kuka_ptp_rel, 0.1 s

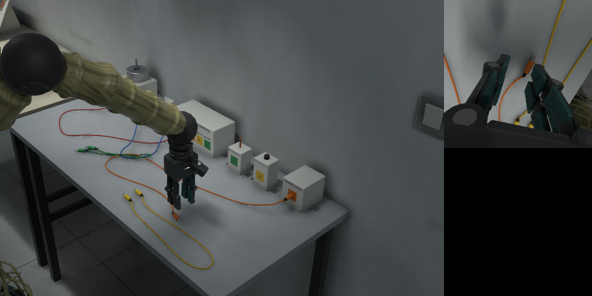R joints 161 40 -6 115 -47 -49 101, 605 -484 65, 0 3 -100, -100 -3 0, 35. Torso joints 479. Base. Camera -80 -1534 1005, 53 67 -53, 79 -61 2

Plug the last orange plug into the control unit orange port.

PTP_REL {A1 0.48, A2 -0.84, A3 -0.70, A4 1.08, A5 0.65, A6 1.05, A7 2.34}
GRIP(38.4)
